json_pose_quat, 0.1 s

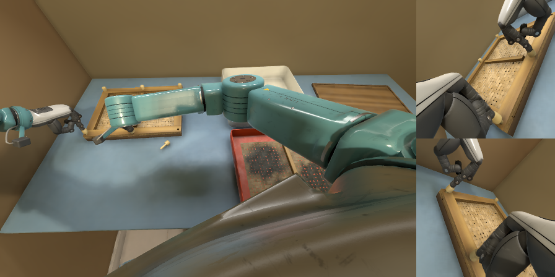R 564 77 60, 10 3 -99, 98 18 10, 0, tips 21 44 80, 17 50 125, 6 44 75. L 634 240 67, 8 -9 -99, -64 76 -12, 0, tips 21 -44 80, 17 -50 125, 6 -44 75. Base. Head -26 57. Camera 132 -32 515, 49 -23 -84, -44 -90 0
{"right": {"position": [0.564, 0.077, 0.060], "rotation": [0.030, 0.640, 0.766, 0.043], "gripper": 0.000, "thumb": [0.021, 0.044, 0.080], "index": [0.017, 0.050, 0.125], "middle": [0.006, 0.044, 0.075]}, "left": {"position": [0.634, 0.240, 0.067], "rotation": [0.022, -0.341, 0.938, -0.055], "gripper": 0.000, "thumb": [0.021, -0.044, 0.080], "index": [0.017, -0.050, 0.125], "middle": [0.006, -0.044, 0.075]}, "base": [0.000, 0.000, 0.000], "head": [-0.450, 1.001]}

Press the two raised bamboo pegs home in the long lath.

{"right": {"position": [0.565, 0.075, 0.046], "rotation": [0.028, 0.642, 0.766, 0.033], "thumb": [0.021, 0.045, 0.080], "index": [0.015, 0.058, 0.126], "middle": [0.006, 0.043, 0.075]}, "left": {"position": [0.631, 0.246, 0.044], "rotation": [0.013, -0.341, 0.939, -0.040], "thumb": [0.022, -0.044, 0.080], "index": [0.017, -0.047, 0.124], "middle": [0.006, -0.044, 0.074]}}
